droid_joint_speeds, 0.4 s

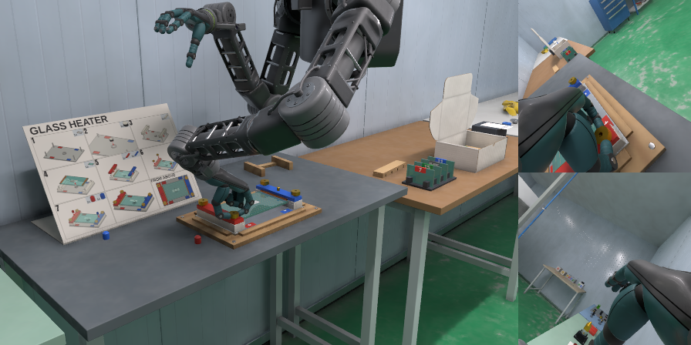R joints 10 6 -27 141 28 -64 -6, 420 41 449, 46 54 -70, 44 54 71, 96, tips 15 -12 123, 21 106 124, 4 106 125, -13 107 122. L joints 42 42 -79 97 88 -85 -111, 320 156 46, 1 0 -100, 95 32 1, 9, tips 18 -30 106, 18 -63 107, 7 -45 63, -11 -43 56. Torso joints 526. Base. Camera 528 1296 546, -22 -92 -31, -97 23 0

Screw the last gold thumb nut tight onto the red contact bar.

[0.00, 0.00, 0.00, 0.00, 0.00, 0.01, 0.00, 0.00, 0.000, 0.000, 0.000, 0.000, 0.000, 0.000, 0.000, 0.000, 0.000, 0.000, 0.000, 0.000, 0.34, -0.37, -0.57, 0.04, -0.53, -0.63, -1.29, 1.00, 0.000, 0.000, 0.000, 0.000, 0.000, 0.000, 0.000, 0.000, 0.000, 0.000, 0.000, 0.000, 0.001, 0.000, 0.000, 0.000]
